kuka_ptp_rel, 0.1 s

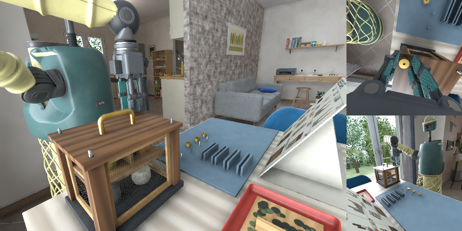R joints 138 46 54 119 -62 -78 -15, 616 -189 215, 1 -1 -100, 96 -28 1, 33. Torso joints 490. Base. Camera 970 -545 328, -49 82 -29, 86 50 -3

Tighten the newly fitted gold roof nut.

PTP_REL {A1 0.00, A2 -0.03, A3 -0.04, A4 0.02, A5 -0.02, A6 0.05, A7 0.02}
